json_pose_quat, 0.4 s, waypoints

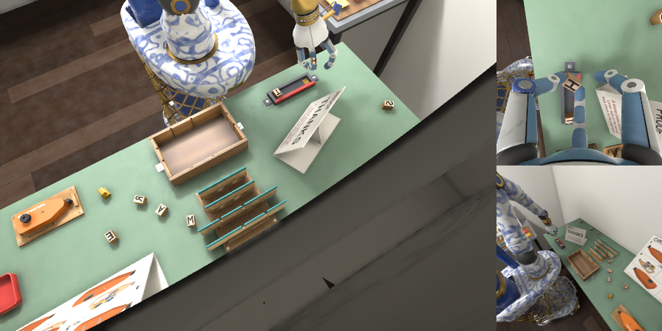R 348 240 84, 22 19 -96, 84 -53 9, 34, tips 0 -31 146, 30 17 147, -7 5 148. Camera 737 -255 736, -34 21 -91, 59 81 -3
{"arm": {"position": [0.348, 0.240, 0.084], "rotation": [0.029, -0.863, -0.484, -0.144], "gripper": 0.034, "thumb": [0.000, -0.031, 0.146], "index": [0.030, 0.017, 0.147], "middle": [-0.007, 0.005, 0.148]}}

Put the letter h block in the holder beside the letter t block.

{"arm": {"position": [0.346, 0.174, 0.083], "rotation": [0.050, -0.730, -0.673, -0.109], "gripper": 0.019, "thumb": [0.000, -0.023, 0.143], "middle": [-0.003, -0.006, 0.143]}}
